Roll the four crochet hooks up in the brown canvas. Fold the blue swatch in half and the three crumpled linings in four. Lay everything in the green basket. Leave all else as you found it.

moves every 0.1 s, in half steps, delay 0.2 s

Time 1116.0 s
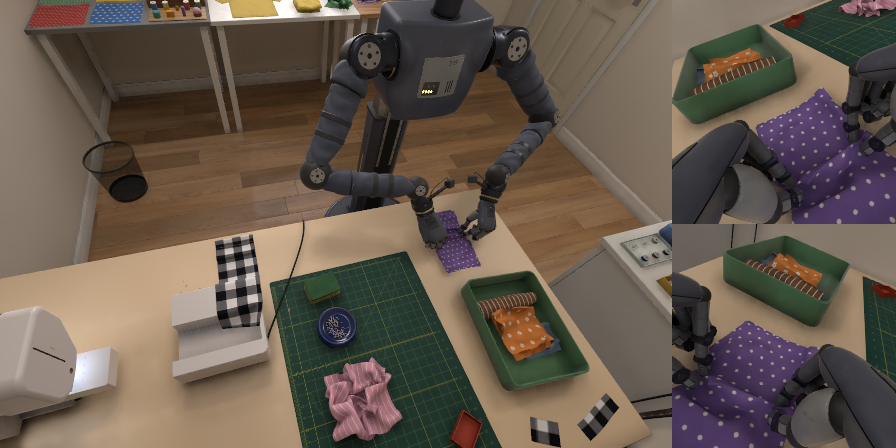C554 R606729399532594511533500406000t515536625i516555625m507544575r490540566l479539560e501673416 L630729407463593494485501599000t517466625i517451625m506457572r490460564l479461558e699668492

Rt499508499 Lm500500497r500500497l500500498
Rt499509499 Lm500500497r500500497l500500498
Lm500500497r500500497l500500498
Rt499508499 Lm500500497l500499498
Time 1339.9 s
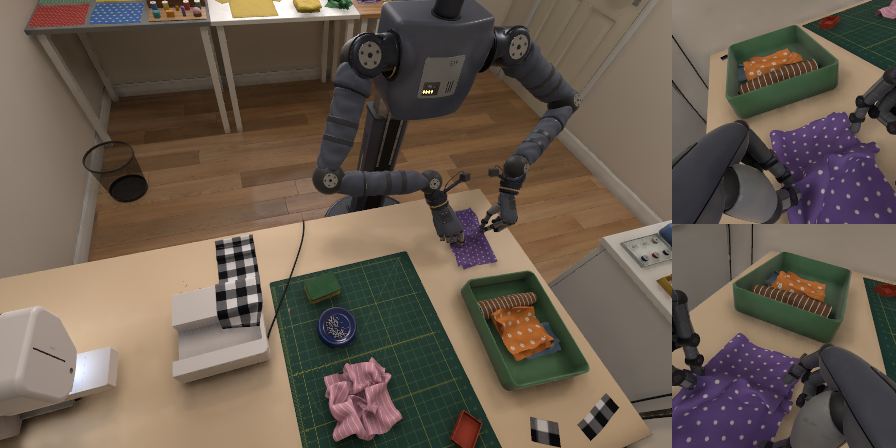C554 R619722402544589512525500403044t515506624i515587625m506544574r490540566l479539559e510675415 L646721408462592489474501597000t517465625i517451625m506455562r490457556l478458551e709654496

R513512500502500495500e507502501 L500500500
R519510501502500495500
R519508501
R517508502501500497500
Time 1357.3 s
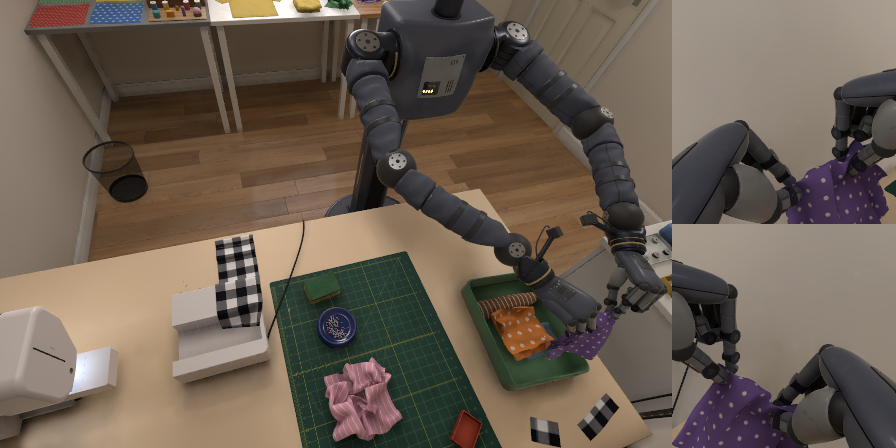C554 R648665306556574463533439428000t514536625i517549625m506545563r490543556l478542551e549639390 L665661313476576439495561579000t517465625i517451625m506455562r490457556l478458551e691633438

hold
hold
R496498509501500502500 L496500509
R494498519503500501500 L495500516503500501500
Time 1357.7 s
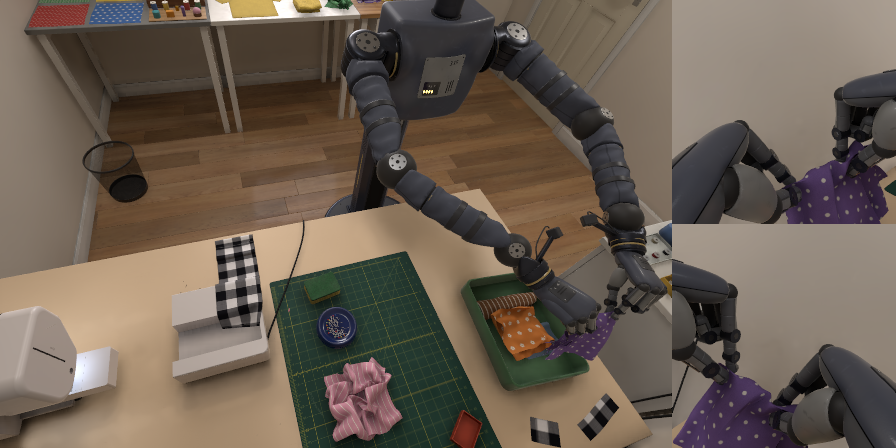C554 R648665306556574463533439428000t514536625i517549625m506545563r490543556l478542551e549639390 L665661312476576439495561579000t517465625i517451625m506455562r490457556l478458551e691633438

R492498524504500500500 L494502523505500502500
R491498527505500502500 L493496526504500500500
R491498530505500502500 L491498527504500500500
R490498532505500502500 L490498528505500502500
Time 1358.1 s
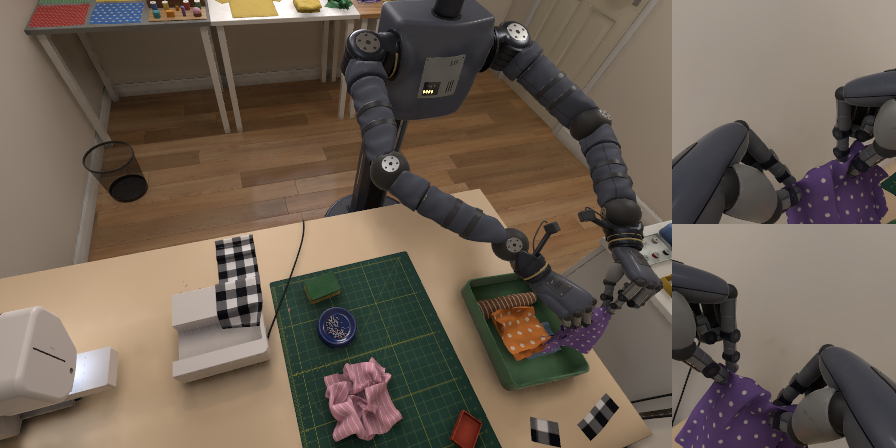C554 R646665311555576465534442426000t514536625i517549625m506545563r490543556l478542551e544640389 L664661317476577441495559580000t517465625i517451625m506455562r490457556l478458551e694637442

R488498533505500502500 L490500532505500502500
R489498535505500502500 L488500533505502502500
R488500538505500502500 L489500535506500503500
R487498540507500501500 L488500538508500503500
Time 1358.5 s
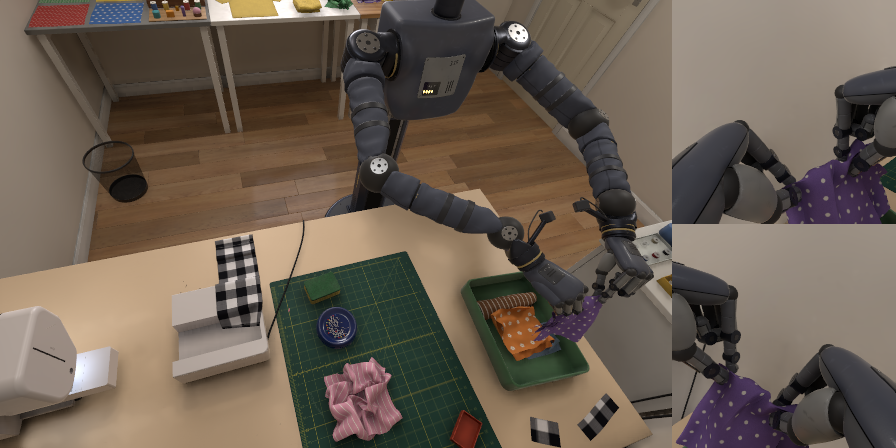C554 R644665318554578468534445424000t514536625i517549625m506545563r490543556l478542551e537642389 L662661323475579444495556583000t517465625i517451625m506455562r490457556l478458551e697639447

R485498541508500503500 L487500540508500503500
R486498543508498503500e471498497 L484498542507500501500
R485500544508498503500e471496497 L484498542508500503500
R486500546508500503500e472498499 L485500544508502503500
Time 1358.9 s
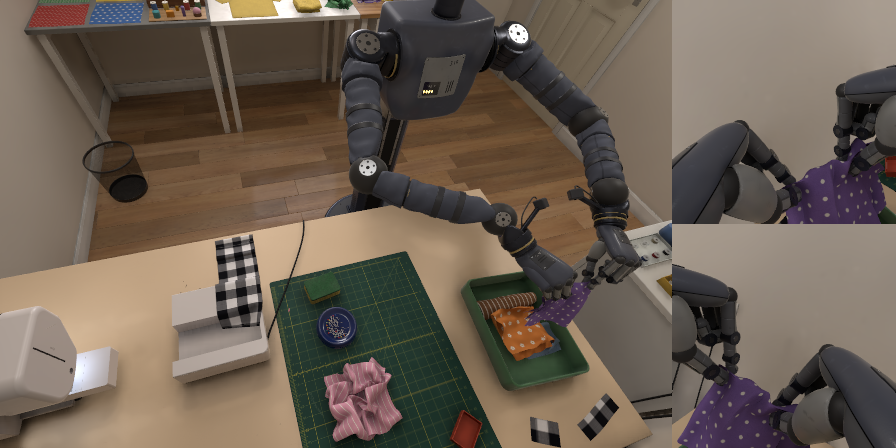C554 R641665327553580472535449421000t514536625i517549625m506545563r490543556l478542551e531643389 L659661332474582449493552585000t517465625i517451625m506455562r490457556l478458551e700641452

R484500547511500503500 L483500545510502502500
R482498548511500503500 L484500547511500503500
R482498548511500503500 L482500548511500503500
R482500548511500503500 L481500550511500503500e516490523
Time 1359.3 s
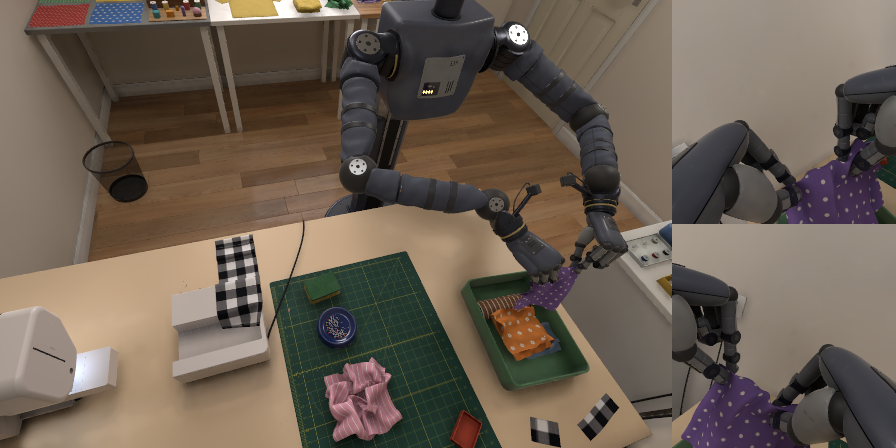C554 R637665338552583478536456418000t514536625i517549625m506545563r490543556l478542551e525643389 L656661342472585454493546589000t517465625i517451625m506455562r490457556l478458551e704641457

R483498549511498503500 L480500549511500503500
R481498550511500503500 L480500549511500503500
R483500549511500503500 L481500550513502502500
R482500548511500503500 L482498548511502503500
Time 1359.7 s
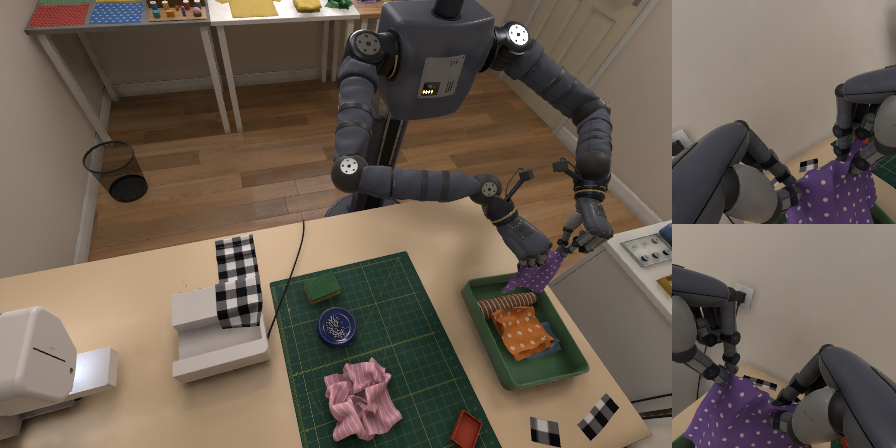C554 R633665348550585484537463415000t513536625i517549625m506545563r490543556l478542551e521644390 L652662353471587461491538592000t517465625i517451625m506455562r490457556l478458551e707640462

R483500545510500502500e482496500 L484500547510500502500
R483500545510500502500 L481502546510500502500
R482500543511500503500 L482502543511500503500
R484500542511500503500 L484502542511500503500
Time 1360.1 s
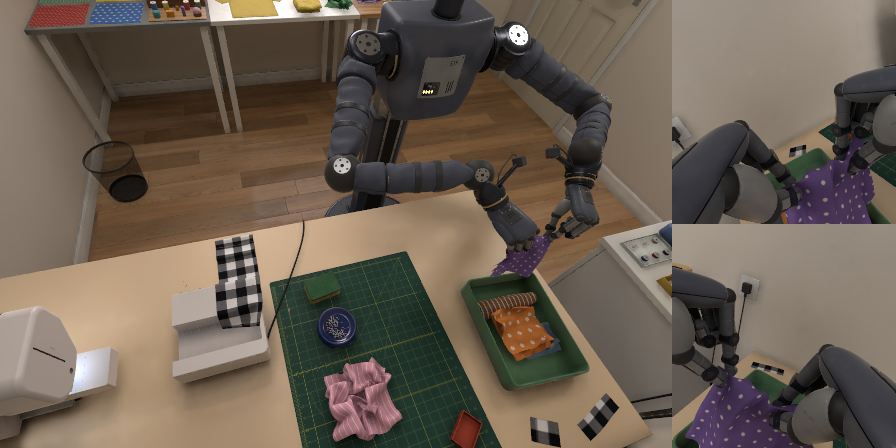C554 R630665358549587490537469412000t513536625i517549625m506545563r490543556l478542551e518644390 L649662362469589467491532594000t517465625i517451625m506455562r490457556l478458551e709639466

R485502541508498503500 L485504541510502502500
R486502539508498503500 L485504540508502503500
R486502539508500503500 L484504538508500503500
R487502536508500503500 L486504534508500503500
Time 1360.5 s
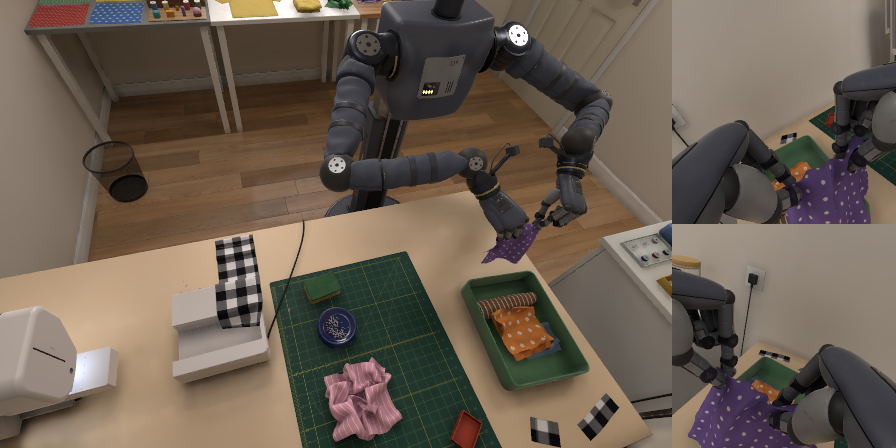C554 R627665368547588497538476411000t513536625i517549625m506545563r490543556l478542551e514645391 L645663373467591474491525597000t517465625i517451625m506455562r490457556l478458551e711638470

R488502533508500503500e491496500 L487504532508500503500e507490510
R487502532508500503500 L487504532507500501500
R488502529506500503500 L488504529507500501500
R489502526505500502500 L489506526507500501500
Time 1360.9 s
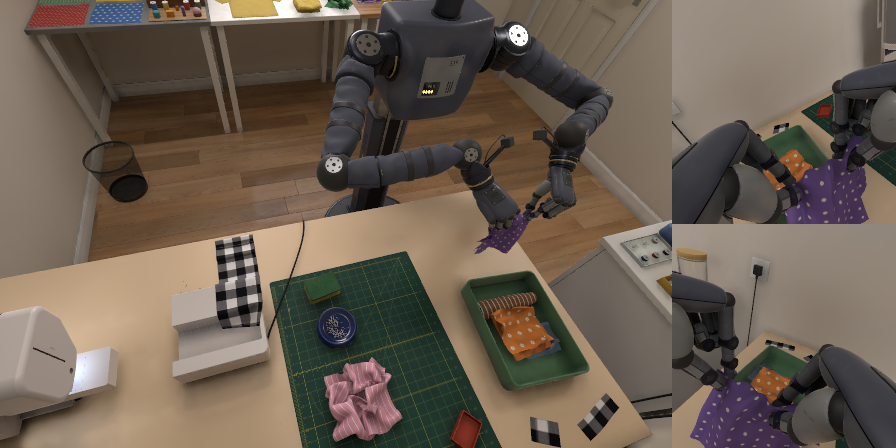C554 R624666376546589501538482409000t513536625i517549625m506545563r490543556l478542551e513645391 L642664380466592479490519598000t517465625i517451625m506455562r490457556l478458551e712637472

R490502523505500502500 L491504523505500502500
R492502520505500502500 L492504520505500502500
R497500511 L495502512
R500500504
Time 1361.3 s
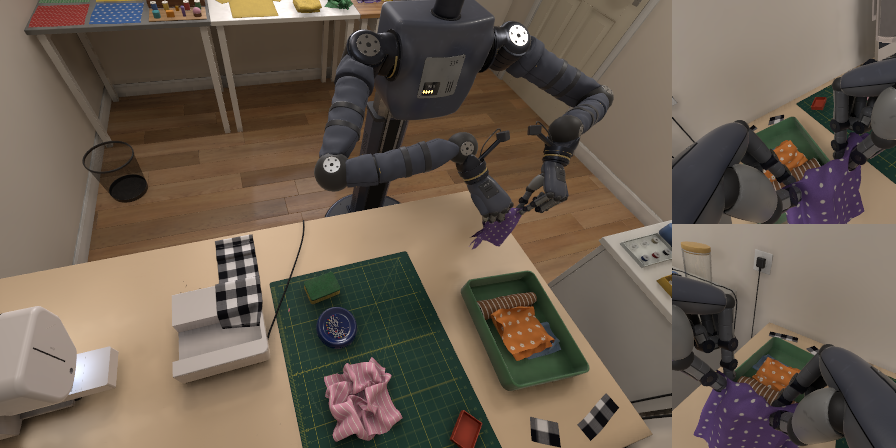C554 R622666381545589505538486409000t513536625i517549625m506545563r490543556l478542551e512646392 L640665385465592482490515598000t517465625i517451625m506455562r490457556l478458551e712637474

hold
hold
hold
hold
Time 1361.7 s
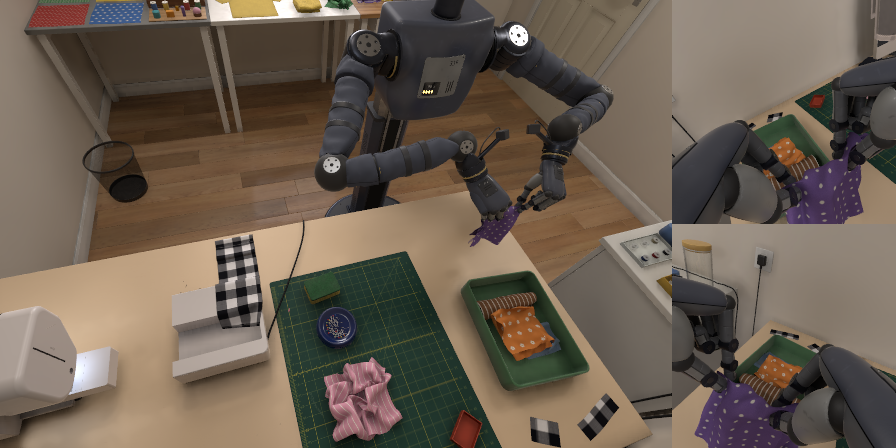C554 R622666381545589505538486408000t513536625i517549625m506545563r490543556l478542551e512646392 L640665386465592483490514598000t517465625i517451625m506455562r490457556l478458551e712637474

Lt500483493i503515493m500501502r500501501l501501501
Lt499499498i500495499m500502507r500501502l501502503
Lt498513500i498479501m500501507r500503506l501503506
Lt498517500i498475500m500502508r500502508l501502507
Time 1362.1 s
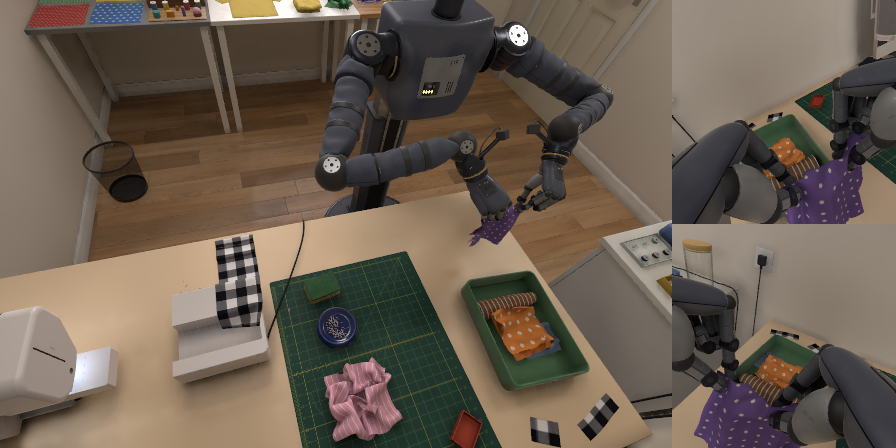C554 R622666381545589505538486408000t513536625i517549625m506545563r490543556l478542551e512646392 L640665386465592483490514598000t517465624i517449625m506456565r490458557l479459552e712637474

Lt499517500i499478500m500500505l500501505
Lt500508500i500491500m500501503r500500504
Lt500502500i500498500m500499502l500500501
hold
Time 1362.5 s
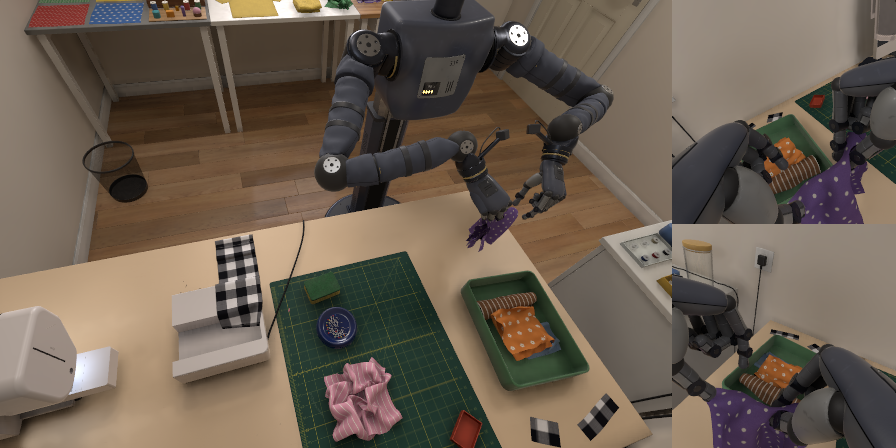C554 R622666381545589505538486409000t513536625i517549625m506545563r490543556l478542551e512646392 L640665386465592483490514598026t515481624i515425625m506457573r490460565l479461559e712637474

Lt500499500
hold
hold
hold
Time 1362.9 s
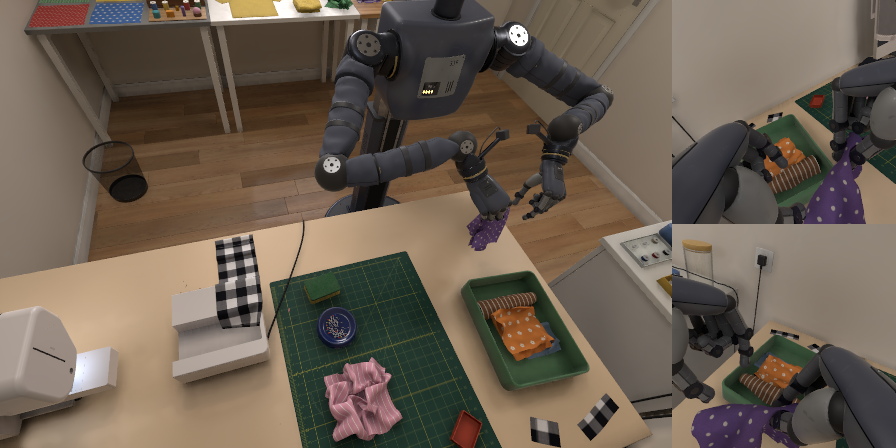C554 R622666381545589505538486409000t513536625i517549625m506545563r490543556l478542551e512646392 L640665386465592483490514598025t515481624i515425625m507456574r490460566l479461559e712637474

hold
hold
L504498503499500503500
L509496504
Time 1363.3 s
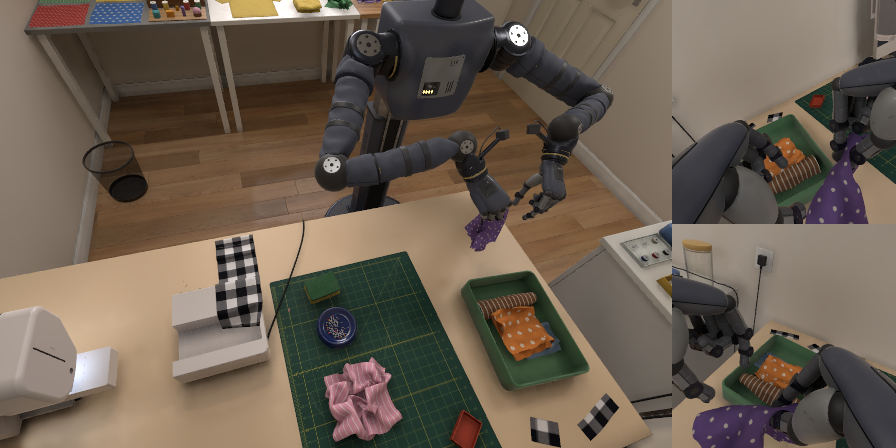C554 R622666381545589505538486409000t513536625i517549625m506545563r490543556l478542551e512646392 L640665386465592483490514598025t515481624i515425625m507456574r490460566l479461559e712637474

L515494508499500507500
L521494509500502509500
L527496513499502512500
L530496514498500514500
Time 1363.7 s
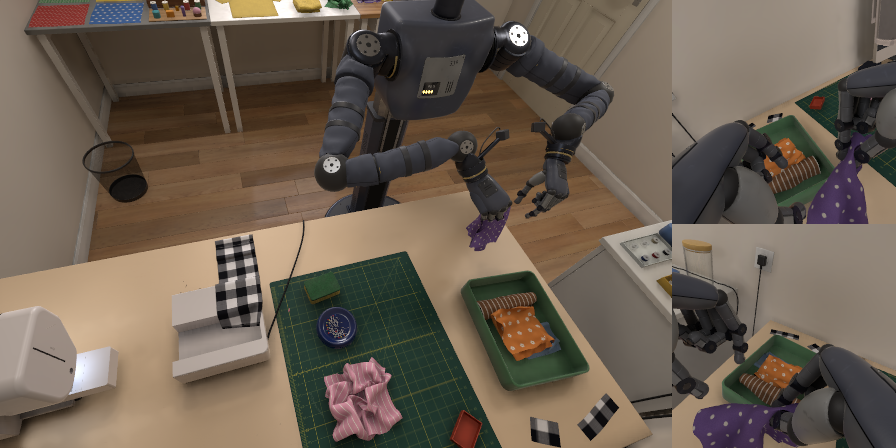C554 R622666381545589505538486409000t513536625i517549625m506545563r490543556l478542551e512646392 L643664387461590483490514598025t515481624i515425625m507456574r490460566l479461559e714635478

L529498512499500516500
L524500512501500515500
L522506511501500515500
L522512511499500516500
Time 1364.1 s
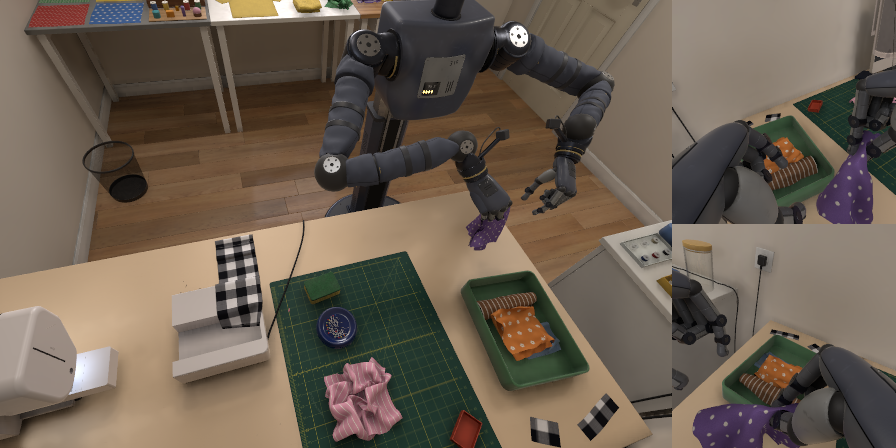C554 R622666381545589505538486409000t513536625i517549625m506545563r490543556l478542551e512646392 L648663390451586483489513598025t515481624i515425625m507456574r490460566l479461559e717632488

L522520511499500516500
L520526512499500516500
L517534511499500516500
L514538510501500515500
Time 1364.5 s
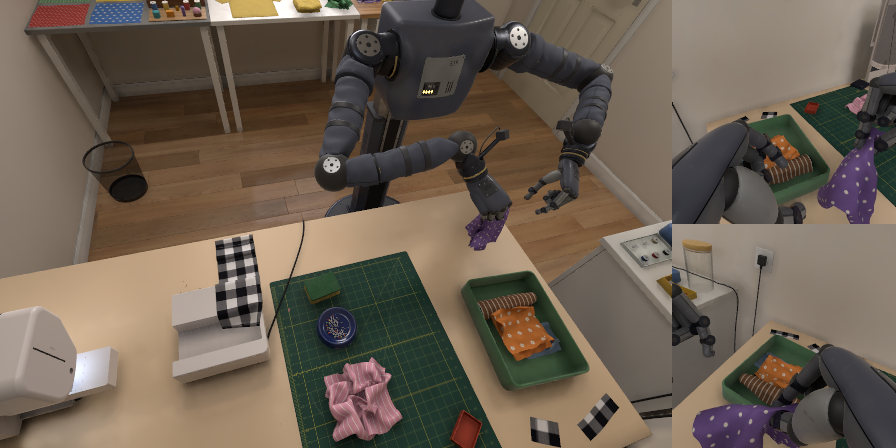C554 R622666381545589505538486409000t513536625i517549625m506545563r490543556l478542551e512646392 L652667392441579483487512598025t515481624i515425625m507456574r490460566l479461559e718630495

L511540508501500515500
L509540509498500514500
L506540508498500514500
L505538506499498516500
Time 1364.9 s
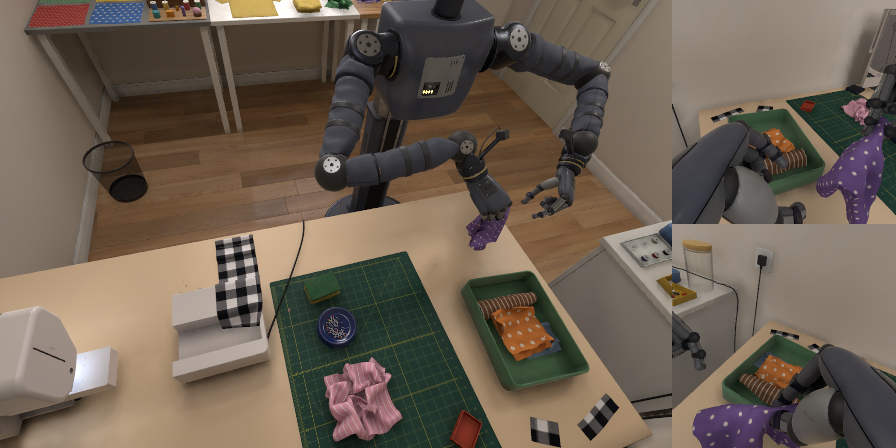C554 R622666381545589505538486408000t513536625i517549625m506545563r490543556l478542551e512646392 L655675394433572483486510598025t515481624i515425625m507456574r490460566l479461559e717631498

L502536504499498516500
L499538503501498515500
L496538502501498515500
L495538503498498514500
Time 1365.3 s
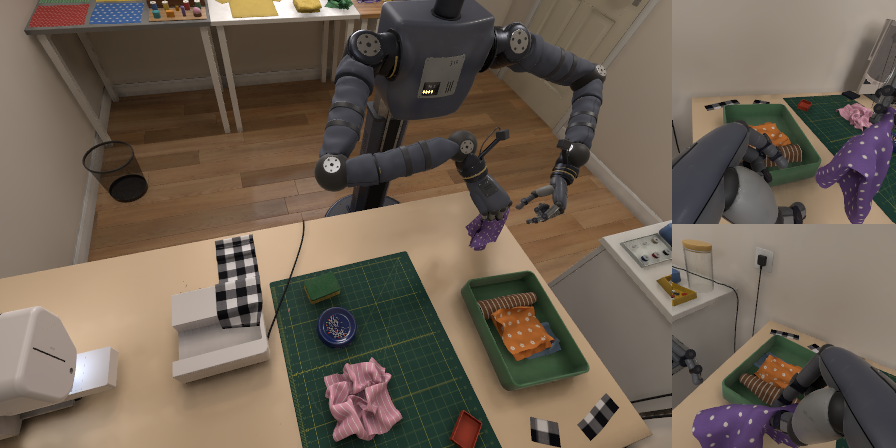C554 R622666381545589505538486409000t513536625i517549625m506545563r490543556l478542551e512646392 L655683395425564482484509598025t515481624i515425625m507456574r490460566l479461559e716635499

L494534501500498513500
L492530502501500511500
L493522499500500509500
L494516501
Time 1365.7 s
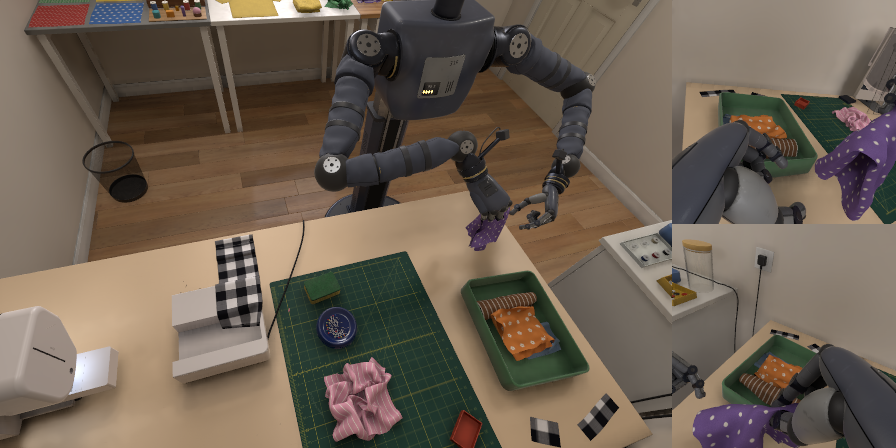C554 R622666381545589505538486409000t513536625i517549625m506545563r490543556l478542551e512646392 L654690395419556482482507598025t515481624i515425625m507456574r490460566l479461559e714643500

L496508500499500503500
hold
hold
hold
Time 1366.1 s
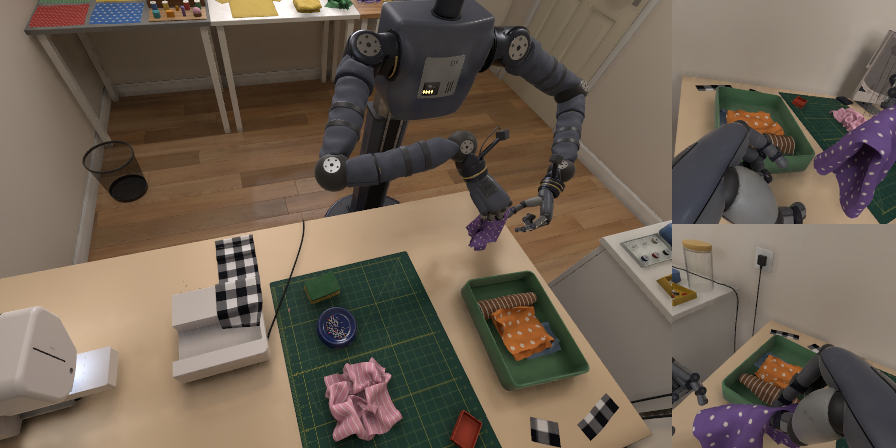C554 R622666381545589505538486409000t513536625i517549625m506545563r490543556l478542551e512646392 L653692395418554481482506598025t515481624i515425625m507456574r490460566l479461559e712647501

hold
L501496502500498500500t500503500i500497500
L499492503501498497500t500508500i500493500
L497488504502498495500i500493500e515464490
L497484504503496494500e518454486
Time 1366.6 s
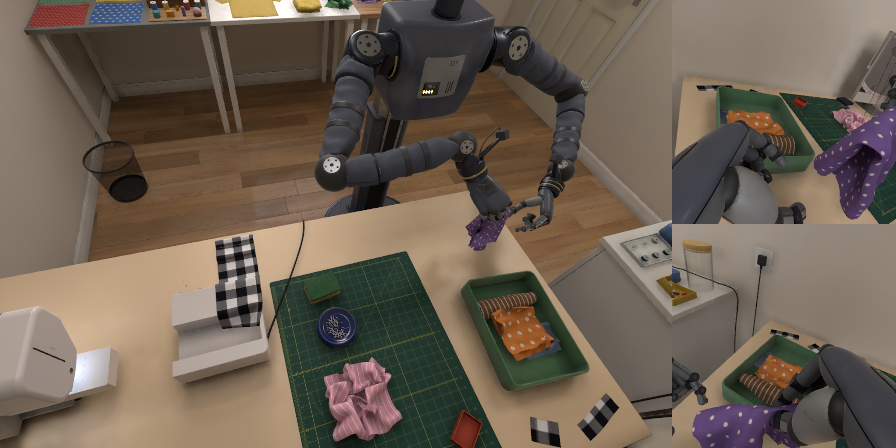C554 R622666381545589505538486409000t513536625i517549625m506545563r490543556l478542551e512646392 L653691396418554481481506598029t515483624i515422625m507456574r490460566l479461559e713645501

L496480505505496493500e519446484
L494478505504496491500e517446485
L495476507504496491500e512454489
L495478507505496493500e509464495
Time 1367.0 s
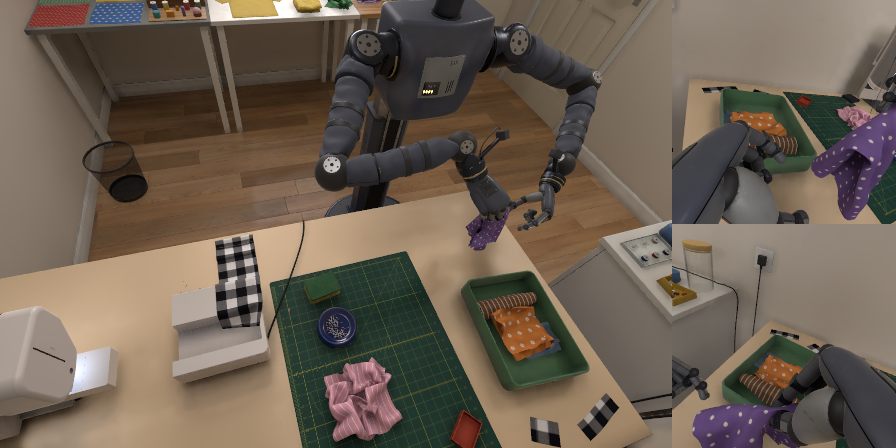C554 R622666381545589505538486408000t513536625i517549625m506545563r490543556l478542551e512646392 L652688396422559480479505598036t515489624i515418625m507456574r490460566l479461559e717634498

L493476504505496493500e504480500
L493476504504494491500
L491476505503492492500
R498500501 L491476505502490495500
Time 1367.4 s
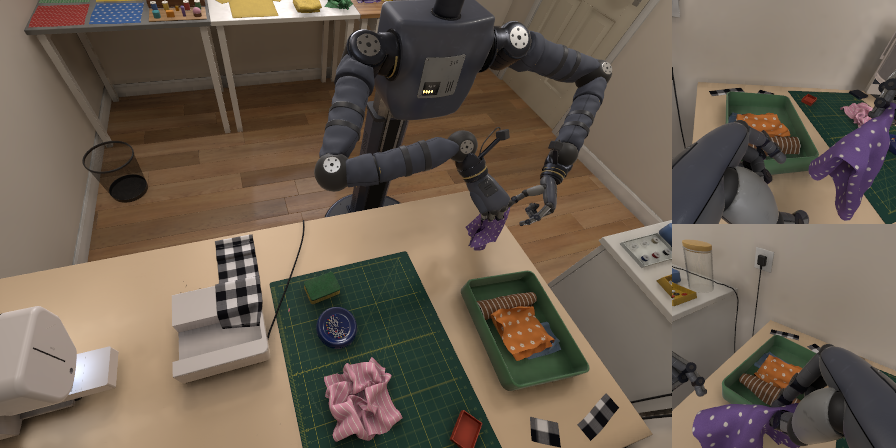C554 R622666381545589505538486409000t513536625i517549625m506545563r490543556l478542551e512646392 L651683398427565480476503597036t515489624i515418625m507456574r490460566l479461559e718630498

L490472503499488498500
L488472504499488498500
L484472504499490498500
L483472502499490498500
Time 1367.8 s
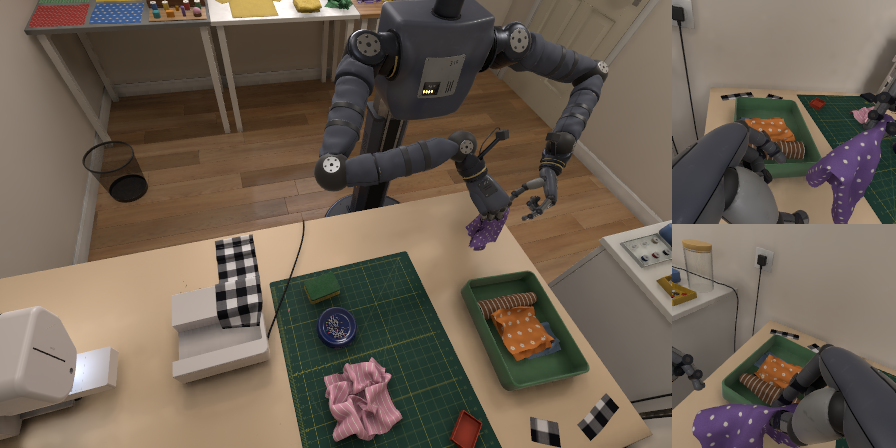C554 R621666381545589505538486409000t513536625i517549625m506545563r490543556l478542551e512646392 L649678398430567474469504595036t515489624i515418625m507456574r490460566l479461559e717631500

L482474500499490498500
L480476501499490498500
L480478501499488498500
L480480501499488498500
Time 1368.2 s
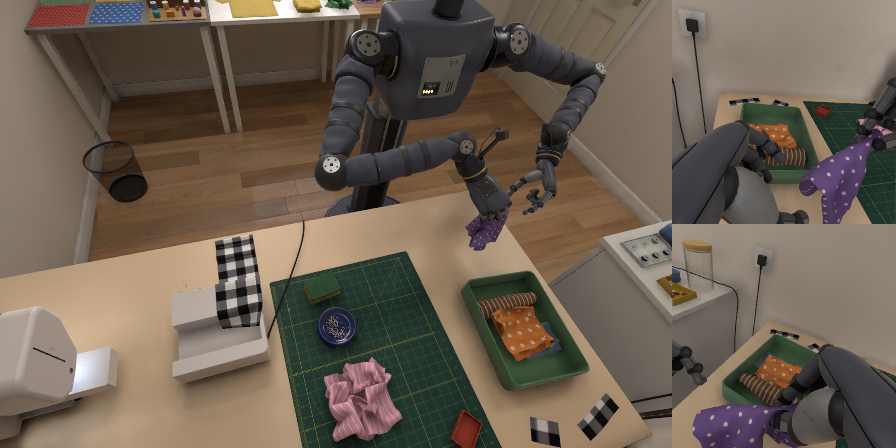C554 R621666381545589505538486408000t513536625i517549625m506545563r490543556l478542551e512646392 L645672398433567468461505592036t515489624i515418625m507456574r490460566l479461559e717634500

L478486500499490498500
L478492498501490497500
L478500493499492498500
L477508490
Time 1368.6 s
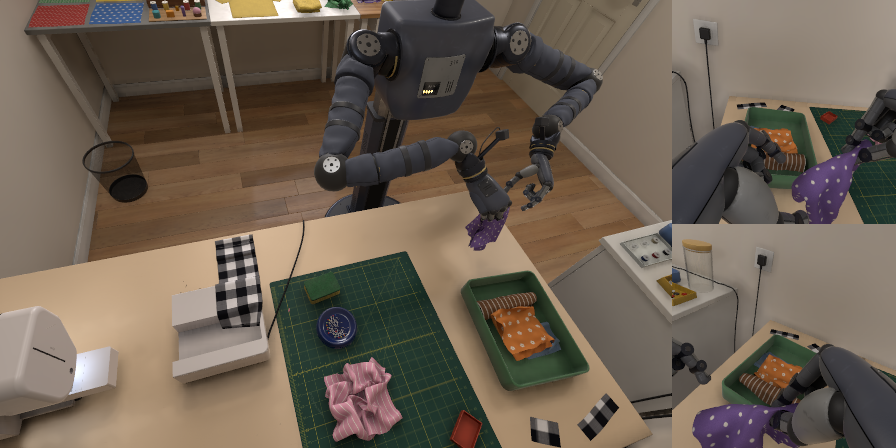C554 R621666381545589505538486408000t513536625i517549625m506545563r490543556l478542551e512646392 L641669398438568462453506588036t515489624i515418625m507456574r490460566l479461559e715638497

L478518489500500500500
L483522489e491520478
L486520490
L488518490
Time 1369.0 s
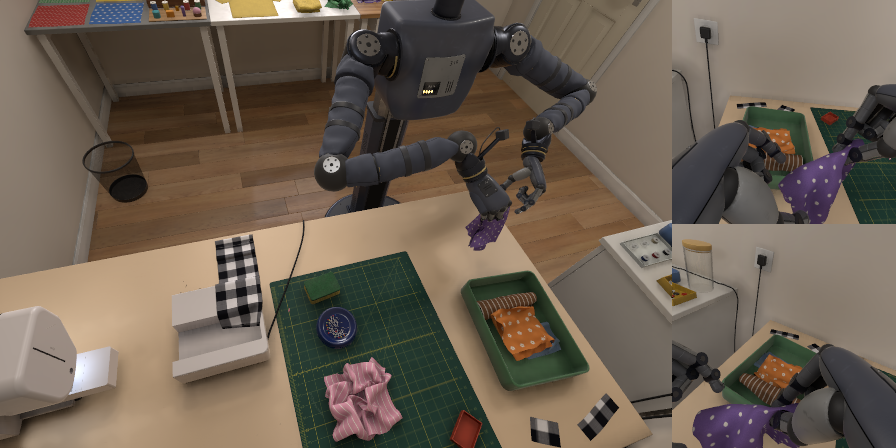C554 R621666381545589505538486408000t513536625i517549625m506545563r490543556l478542551e512646392 L637671396438568461452506588036t515489624i515418625m507456574r490460566l479461559e713643493

L490516494
L494510497
L497504499
hold
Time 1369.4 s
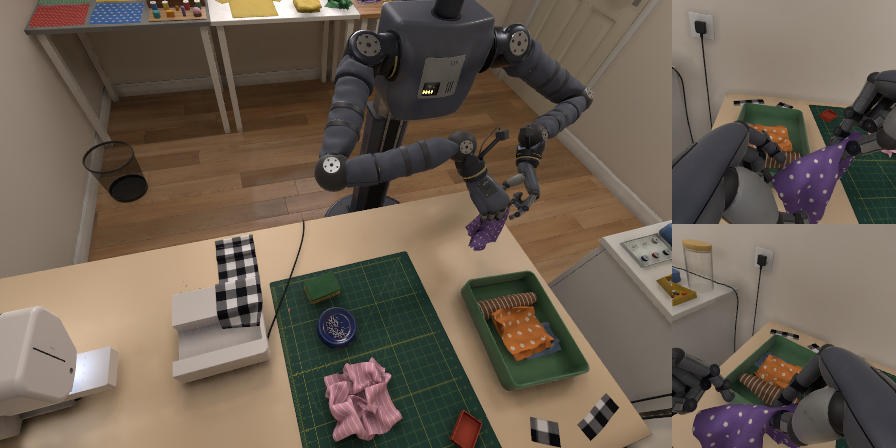C554 R621666381545589505538486409000t513536625i517549625m506545563r490543556l478542551e512646392 L635675394438568461452506588036t515489624i515418625m507456574r490460566l479461559e712647490

L500500500
hold
Lt500497500i500502500
L497500499500498500500t500493500i500505500
L496500497500496500500
L495498498500496500500i500505500
L495498498500496500500t500497500i500505500
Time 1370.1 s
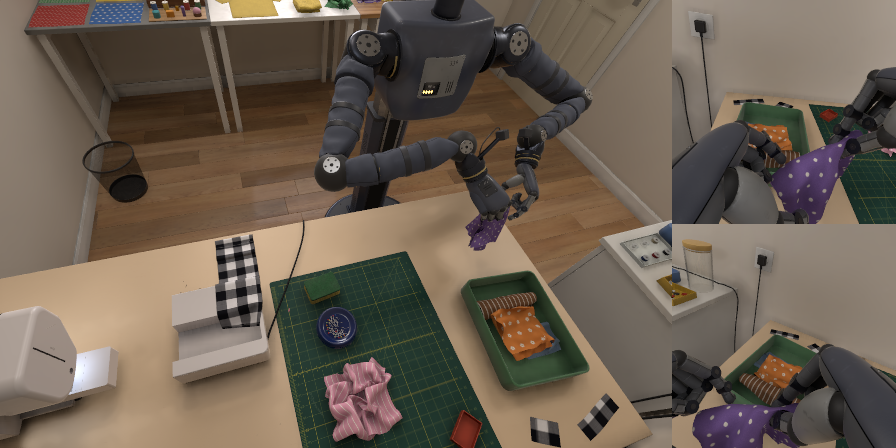C554 R622666381545589505538486409000t513536625i517549625m506545563r490543556l478542551e512646392 L634675394438568461451506587031t515485624i515421625m507456574r490460566l479461559e711648489

L495500498500496500500t500497500i500505500
L495500498500494500500t500497500i500505500
Lt500496500i500505500
Lt500496500i500505500
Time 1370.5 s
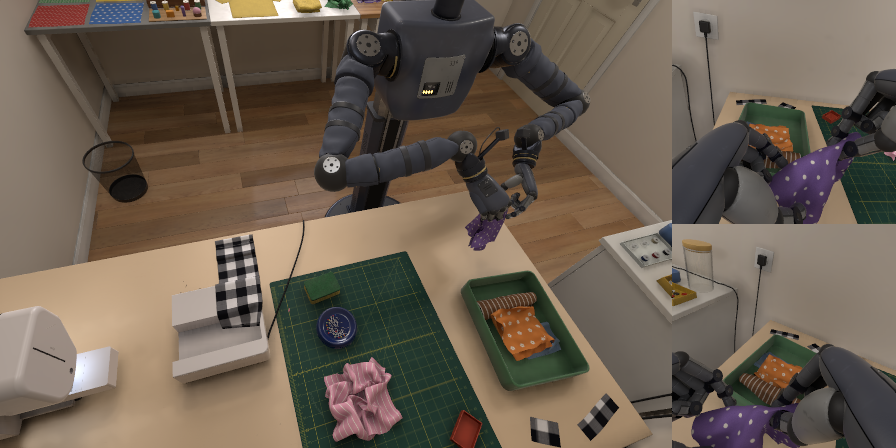C554 R621666381545589505538486408000t513536625i517549625m506545563r490543556l478542551e512646392 L633675393440568459448506585024t515480624i515427625m507456574r490460566l479461559e710651488

Lt500496500i500505500
Lt500496500i500505500
Lt500496500i500505500
Lt500496500i500505500
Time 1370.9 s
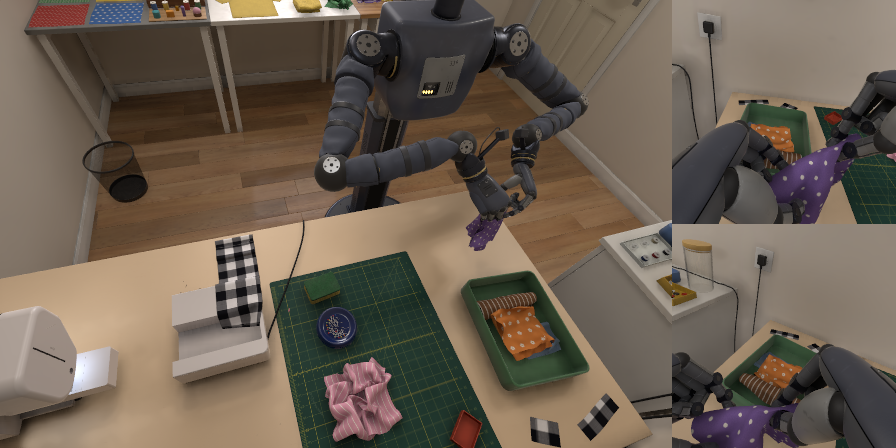C554 R621666381545589505538486409000t513536625i517549625m506545563r490543556l478542551e512646392 L633675393440568458447506585017t515476624i515432625m507456574r490460566l479461559e710651488

Lt500496500i500505500
Lt500496500i500505500
Lt500496500i501505500
Lt500496500i501505500
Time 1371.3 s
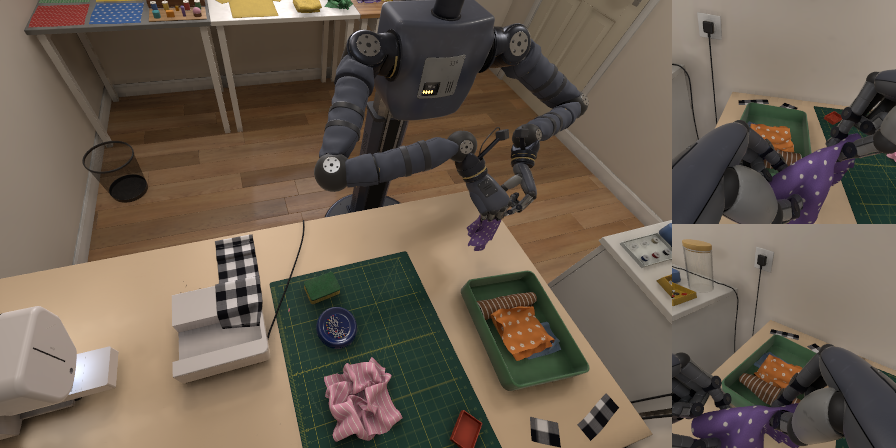C554 R621666381545589505538486409000t513536625i517549625m506545563r490543556l478542551e512646392 L633675393440568458447506585009t515472624i515438626m507456574r490460566l479461559e710651488

Lt500496500i501505500
Lt499496500i500505500
Lt499496500i500505500
Lt500495500i501506499
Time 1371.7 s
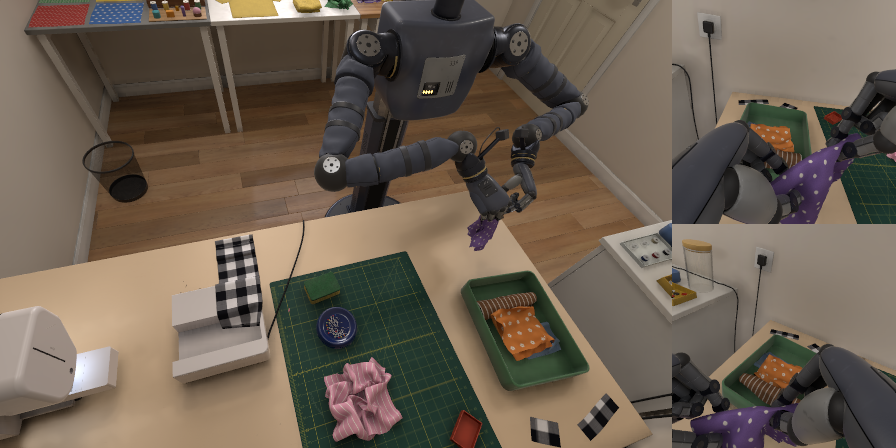C554 R621666381545589505538486408000t513536625i517549625m506545563r490543556l478542551e512646392 L633675393440568458447506585003t515468624i516443626m507456574r490460566l479461559e710651488

Lt500495500i501506499
Lt500495500i501506498
Lt501493499
Lt501494499i501504499
